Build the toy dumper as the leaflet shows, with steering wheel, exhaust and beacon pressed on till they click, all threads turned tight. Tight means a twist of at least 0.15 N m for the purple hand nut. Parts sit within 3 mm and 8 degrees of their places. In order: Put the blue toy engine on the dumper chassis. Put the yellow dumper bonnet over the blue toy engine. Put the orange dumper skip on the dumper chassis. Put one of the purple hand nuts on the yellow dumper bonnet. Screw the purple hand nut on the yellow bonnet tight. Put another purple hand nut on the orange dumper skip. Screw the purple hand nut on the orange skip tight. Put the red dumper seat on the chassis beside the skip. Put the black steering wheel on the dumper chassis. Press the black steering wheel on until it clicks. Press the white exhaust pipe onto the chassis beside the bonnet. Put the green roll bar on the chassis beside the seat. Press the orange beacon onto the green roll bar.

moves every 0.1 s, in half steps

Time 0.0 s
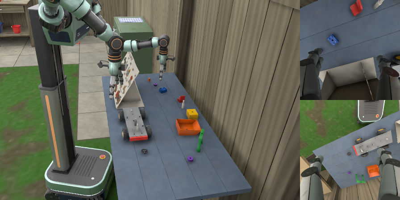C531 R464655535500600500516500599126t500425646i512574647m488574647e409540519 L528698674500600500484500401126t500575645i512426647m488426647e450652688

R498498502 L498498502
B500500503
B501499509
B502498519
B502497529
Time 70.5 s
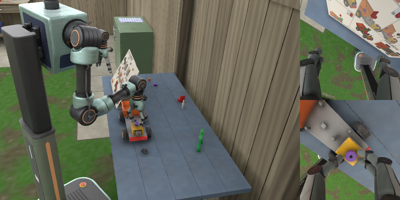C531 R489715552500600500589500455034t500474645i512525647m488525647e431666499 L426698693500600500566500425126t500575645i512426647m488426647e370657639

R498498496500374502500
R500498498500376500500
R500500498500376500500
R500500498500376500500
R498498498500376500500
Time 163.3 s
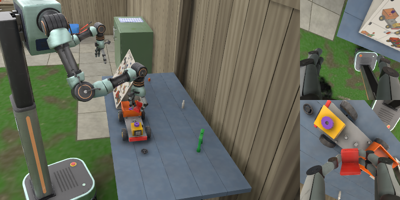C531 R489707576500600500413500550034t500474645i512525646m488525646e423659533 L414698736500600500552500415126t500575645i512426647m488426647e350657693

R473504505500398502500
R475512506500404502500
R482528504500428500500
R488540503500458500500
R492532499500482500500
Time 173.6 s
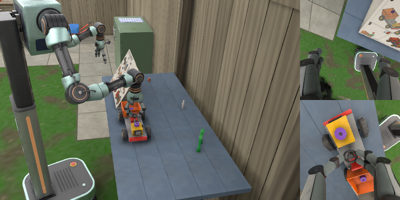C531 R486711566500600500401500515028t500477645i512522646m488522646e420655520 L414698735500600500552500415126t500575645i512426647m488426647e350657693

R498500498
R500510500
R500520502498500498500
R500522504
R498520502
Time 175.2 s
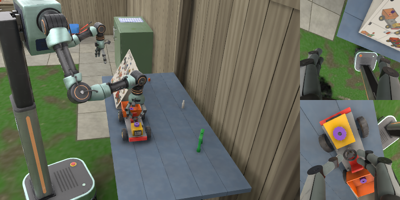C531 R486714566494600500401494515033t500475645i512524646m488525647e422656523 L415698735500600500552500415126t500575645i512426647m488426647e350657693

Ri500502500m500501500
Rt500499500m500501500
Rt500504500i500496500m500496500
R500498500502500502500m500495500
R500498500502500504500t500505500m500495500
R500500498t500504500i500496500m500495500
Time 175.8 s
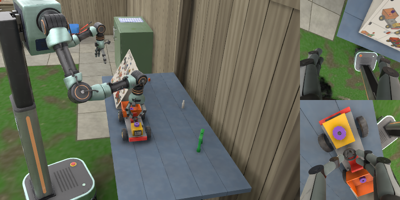C531 R486714566493600501401493515027t500478645i512522646m488521647e423656524 L414698735500600500552500415126t500575645i512426647m488426647e350657693

R498502498500500502500t500504499m500497499
R496506500t500514495i500489497m500489496
R496510500t500504499i500497499m500497499
R496518500t500512496i500491497m500490497
R496528498t500510497i500492498m500495499
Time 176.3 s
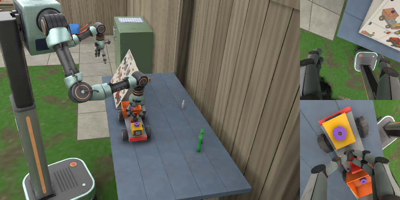C531 R487715566493600501401492515014t500484644i512517645m488514644e423656525 L414698736500600500552500415126t500575645i512426647m488426647e350657693

R496532498t500509497i500492498
R496534496i500492498
Rt500507498i500493499m500500501
hold
Rt500509497i500490499m500498500
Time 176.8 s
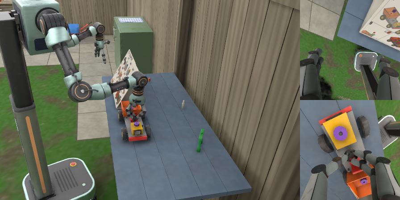C531 R487715567493600501401493515012t500485643i512519644m488510643e423656526 L414698736500600500552500415126t500575645i512426647m488426647e350657693

Rm500497499
R495530491
R496520496t500504499i500494500m500502501
R496506498500500500500t500494501i500502501m500512503
R496498498500500496500t500487502i500508502m500519503
R496494498499500492500t500485502i500509502m500518503
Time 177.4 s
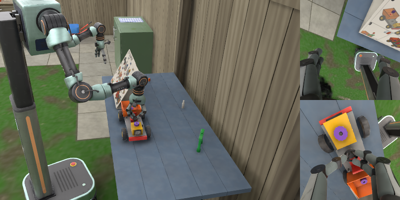C531 R487715567493600501401493515019t500481644i512521645m488515644e423656525 L415698736500600500552500415126t500575645i512426647m488426647e350657693

R494494497499500490500t500489502i500508502m500517503
R492498499499500490500t500495501i500503501m500513502
R496508500499500492500t500499500i500501500m500503500
R498516500m500498500
R498514500
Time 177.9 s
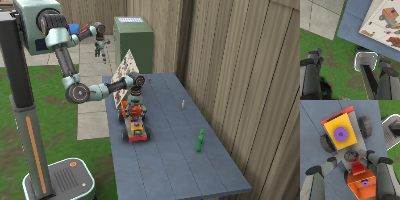C531 R487716567500600500401500515041t500471645i512528647m488530647e419657524 L414698736500600500552500415126t500575645i512426647m488426647e350657693

hold
hold
hold
R496498500500498500500t500503500i500496500m500495500
R496500502500496500500t500508500i500493500m500493500
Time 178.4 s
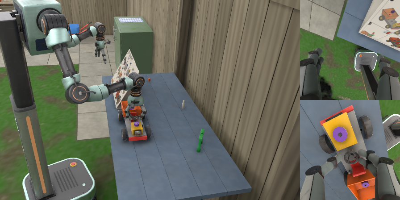C531 R487717567500600500401500514038t500472645i512527647m488527647e419657524 L414698735500600500552500415126t500575645i512426647m488426647e350657693

R496500502t500504499i500496499m500496499
Rt500509497i500493498m500492497
Rt500512495i500491497m500489496
R498498500
R498494500500502500500t500513496i500490497m500488497
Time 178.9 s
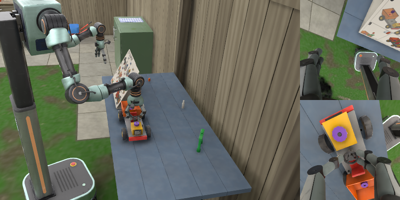C531 R486717567500600500401500513029t500477644i512522646m488523646e419658525 L415698735500600500552500415126t500575645i512426647m488426647e350657693

R498490500500504500500
Rt500513496
Rt500515495i500490497m500487496
hold
Ri500489497m500486496
Rt500511497i500492498m500489497
R498498500t500504499i500497499m500496499
R498500500t500499500i500501500m500501500
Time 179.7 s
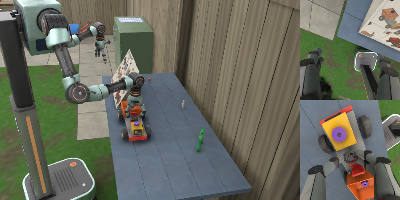C531 R486717567500600500401500515029t500477645i512522646m488523647e419657524 L415698735500600500552500415126t500575645i512426647m488426647e350657693

Rt500498500i500502500m500502500
R498492500t500497500i500503500m500503500
R500474502t500497500i500504500m500504500
R506456503i500504500
R519452508t500497500i500504500
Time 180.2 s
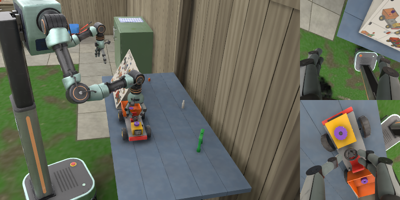C531 R487713567500600500401500515037t500473645i512526646m488528647e420656524 L414698736500600500552500415126t500575645i512426647m488426647e350657693

R529462511
R523480508t500498501m500501500
R508492503t500498501
R498498500
Ri500501500
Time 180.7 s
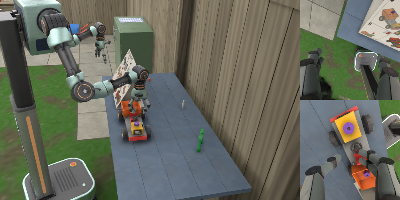C531 R491708569500600500401500515042t500470646i512529646m488529647e425656526 L415698736500600500552500415126t500575645i512426647m488426647e350657693

hold
B507498507
B518496518
B533493532
B544491543
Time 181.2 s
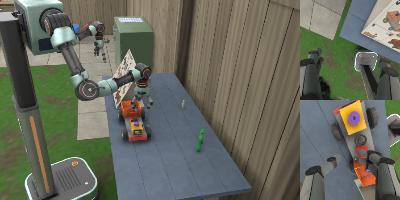C531 R497707577500600500401500510043t500470646i512529646m488529647e434656532 L413697740500600501556500417126t500575645i512426647m488426647e352657695

B553490552
B558490557
B562489560
B559489558
B553490553
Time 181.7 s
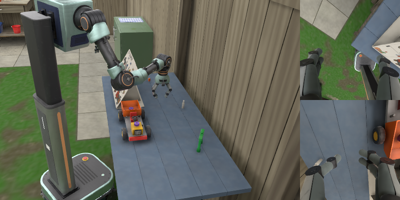C531 R527708620499600500400499491043t500469646i512529646m488529647e473656562 L412698763500600500571500430126t500575645i512426647m488426647e359657706

B544492544
B535494535
B520496520
hold
hold
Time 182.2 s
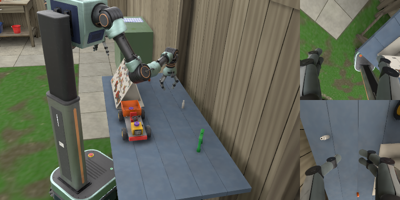C531 R538708645499600499402499480043t500469646i512529646m488529647e490656580 L409698775500600500578500438126t500575645i512426647m488426647e362657712

hold
hold
hold
hold
hold
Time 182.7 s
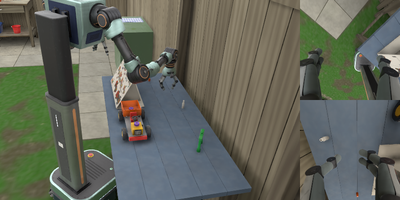C531 R538708644500600500402500480043t500469646i512529646m488529647e489656581 L409698774500600500578500437126t500575645i512426647m488426647e362657712

hold
hold
hold
R529508495500512500500t500502500i500499501m500498500
R563522492500524500500t500506500i500496501m500495500
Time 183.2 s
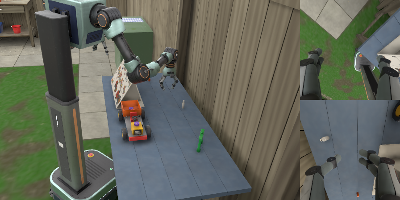C531 R539708643500600500401500483042t500470646i512529646m488529647e490655581 L408698774500600500578500437126t500575645i512426647m488426647e362657712

R599534490500538500500i500495500
R614540485500544498500t500506500i500494500m500495500
R606536486500542498500t500503499i500497499m500498499
R578528487500532498500t500508497i500493498m500493498
R541514492500518498500t500501500i500498500m500498500
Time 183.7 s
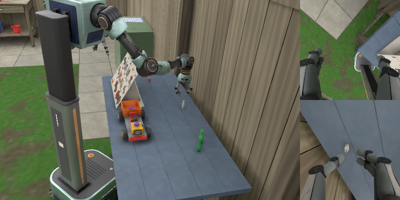C531 R564718640499600500401499516028t500478645i512523646m488523646e501650592 L409698774500600500578500437126t500575645i512426647m488426647e362657712

hold
hold
R496496500
Rt500499500
hold
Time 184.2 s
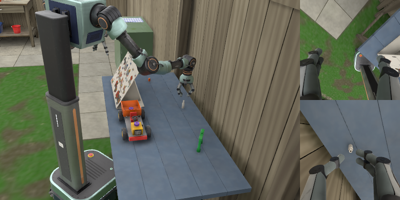C531 R566718640500600500402500519027t500478646i512522647m488522647e502649593 L408698774500600500578500437126t500575645i512426647m488426647e362657712

R498498500
R498498500
hold
hold
R498520500
R500544502
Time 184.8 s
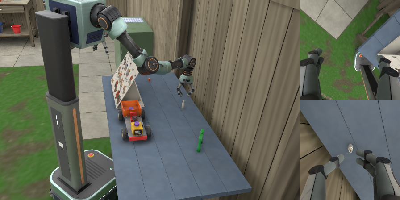C531 R566720640500600500402500519028t500477645i512522647m488522647e502650594 L408698774500600500578500437126t500575645i512426647m488426647e362657712

R500562502502500500500
R500562502
R498554498
R496540500
R496520498
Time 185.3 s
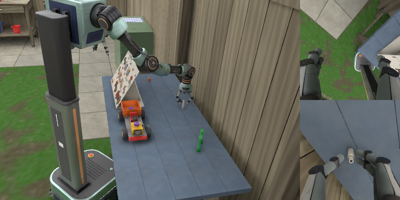C531 R566734641499600501402499519028t500477645i512522647m488522647e501650601 L409698774500600500578500437126t500575645i512426647m488426647e362657712

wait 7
R498496498
hold
hold
hold
Rt500505500i500495500m500495500
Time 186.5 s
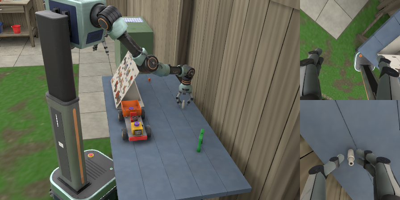C531 R566735640500600501402500519028t500477645i512522647m488522647e501650602 L409698774500600500578500437126t500575645i512426647m488426647e362657712

hold
Rt500505500i500495500m500495500
Rt500505500i500495500m500495500
Rt500505500i500495500m500495500
Rt500505500i500495500m500495500
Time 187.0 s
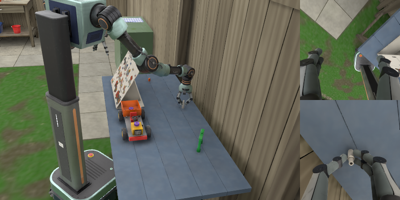C531 R566735640500600501402500519012t500485645i512514647m488514647e501650602 L409698774500600500578500437126t500575645i512426647m488426647e362657712

Rt500505500i500495500m500495500
Rt500505500i500495500m500495500
Rt500499500i500497500m500500499
Rt500507496i500494497m500494497
Rt500515493i500489495m500489495
Rt500520490i500486493m500485494
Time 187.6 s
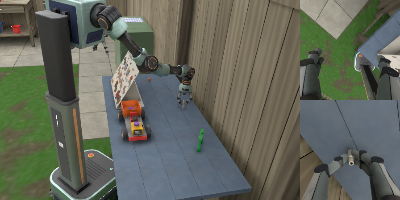C531 R566735640500600501402500519007t500487645i512510646m488512646e501650602 L409698774500600500578500437126t500575645i512426647m488426647e362657712

R490492501t500514494i500491496m500489496
R476484504t500512494
R457474504t500512495
R439464506498500500500
R437460506
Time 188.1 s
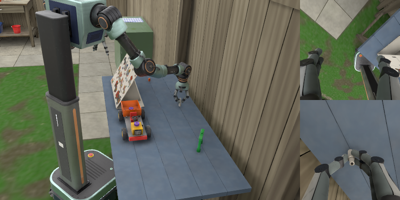C531 R559730642500600500402500519006t500488645i512510646m488512646e496654595 L409698774500600500578500437126t500575645i512426647m488426647e362657712

R447468507t500514493i500490495m500488495
R467480505t500516493i500488495m500487495
R484490502t500516492
hold
hold
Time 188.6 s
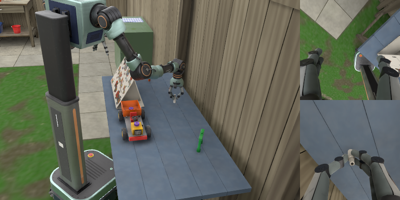C531 R551726643500600500402500519005t500489645i512510646m488512646e492656590 L409698774500600500578500437126t500575645i512426647m488426647e362657712

hold
B498498499
B491492495
B481482489
B471472484
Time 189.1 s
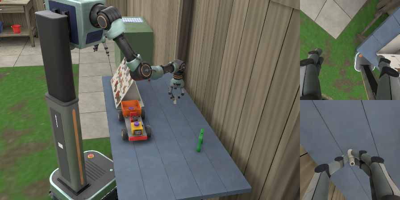C531 R551726638500600499402500520005t500489645i512510646m488512646e492656584 L411699771500600499577500436126t500575645i512426647m488426647e363657707

B463464479
B456459476
B453456473
B451454473
B453456473
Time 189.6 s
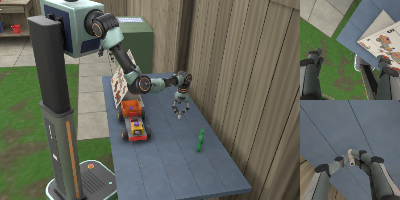C531 R554726591500600500404500528005t500489645i512510646m488512646e490656545 L426698736500600500571500430126t500575645i512426647m488426647e373657679

B456459475
B461464478
B468470482
Rt500515493m500486494 B478479487
B488489493
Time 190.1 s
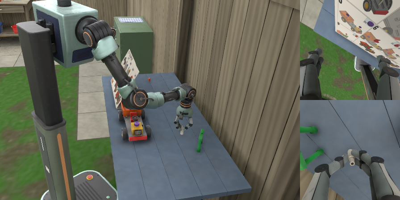C531 R553726554500600500406500535005t500489645i512510646m488512646e486656514 L435697708500600501566501425126t500575645i512426647m488426647e379657656

hold
hold
hold
hold
hold
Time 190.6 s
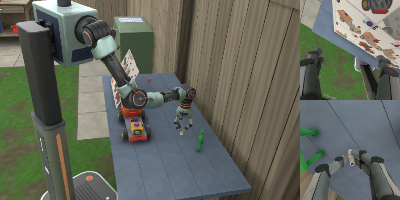C531 R553726555500600499407500535005t500489645i512510646m488512646e486656512 L436698709500600500566500425126t500575645i512426647m488426647e379657655

hold
hold
hold
hold
hold
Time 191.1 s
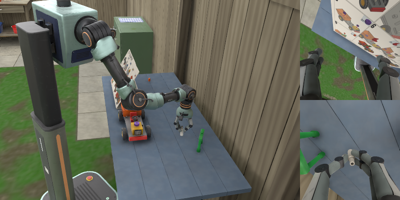C531 R553726553500600500407500536005t500489645i512510646m488512646e486656512 L436698708500600500566500425126t500575645i512426647m488426647e379657654

R474488503500512500500
R447476507502526500500
R416466512502542500500
R398458518502554500500i500487494m500485493
R387454521502558502500t500516492
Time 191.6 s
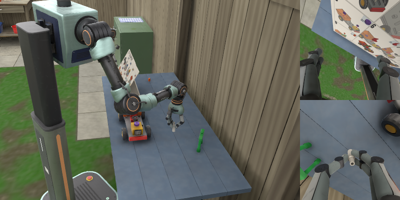C531 R539720556500600501419500559005t500489645i512510646m488512646e477659505 L436698707500600500566500425126t500575645i512426647m488426647e379657654

R385452523504560502500
R385452523504560502500
R387454521502560502500
R387456521502560504500
R390460519502558504500
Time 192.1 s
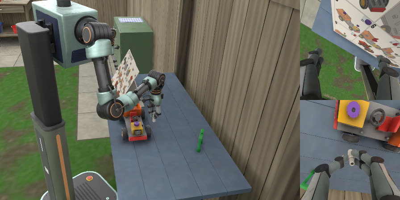C531 R510708562500600503459497591005t500489645i512510646m488511646e458663501 L436698707500600500566500425126t500575645i512426647m488426647e379657654

R412478516502546502500
R437496510502534502500
R467506505500518502500
R490504501500506502500
hold
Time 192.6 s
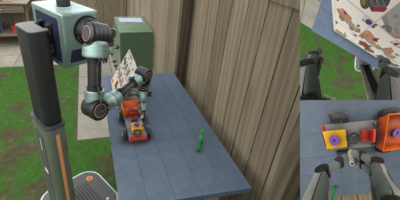C531 R496706565500600504484496599005t500489645i512510646m488511646e442665507 L435698708500600500566500425126t500575645i512426647m488426647e379657654

hold
hold
hold
R496500498
hold
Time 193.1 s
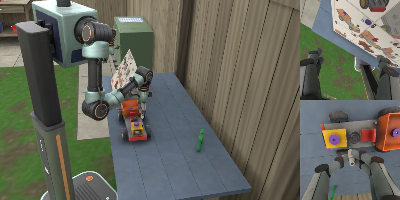C531 R497707565499600504483496599005t500489645i512510646m488511646e443665507 L436698708500600500566500425126t500575645i512426647m488426647e379657654

hold
hold
R500510498502500500500
R500522496504500500500
R500536496
R500542496
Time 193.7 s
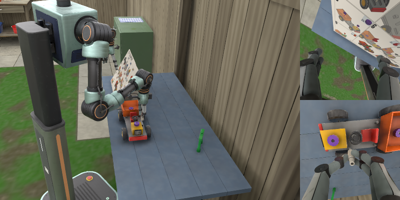C531 R497711564499600505483495598005t500489645i512510646m488511646e443665505 L436698708500600500566500425126t500575645i512426647m488426647e379657654

R498542498
R498536498
R498528500
R498520500
R498510500
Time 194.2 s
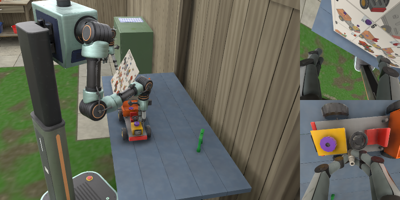C531 R497720564499600505483495598005t500489645i512510646m488511646e440665506 L436698708500600500566500425126t500575645i512426647m488426647e379657654

R500502498
R500500498
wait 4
R500498498
hold
hold
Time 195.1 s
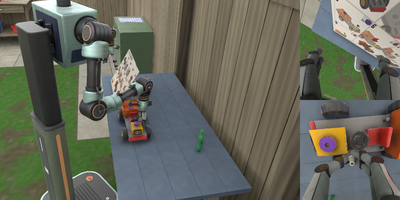C531 R497720564499600505483495598005t500489645i512510646m488511646e441665506 L436698708500600500566500425126t500575645i512426647m488426647e379657654

hold
R498502500t500525486i500480490m500478489
R498506500t500530481i500476487m500474486
R500510498i500475487m500473486
R500512498
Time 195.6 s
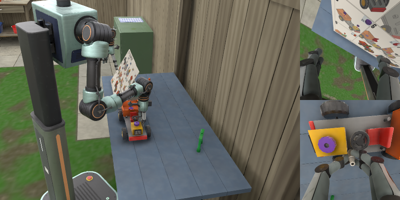C531 R497721565499600506483494598003t500490644i512510646m488511646e440665506 L435698708500600500566500425126t500575645i512426647m488426647e379657654

R500516498
R500520496
R501526494t500529481m500475487
R501532494
R501532494
